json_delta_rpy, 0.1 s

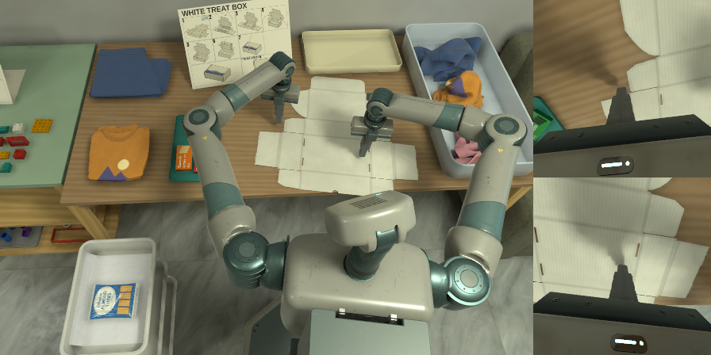R 623 -90 799, 0 0 -100, 0 -100 0, 0. L 730 219 809, -1 -1 -100, -7 -100 1, 0. Base. Camera -260 169 1981, 53 5 -85, 11 -99 1

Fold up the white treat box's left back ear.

{}
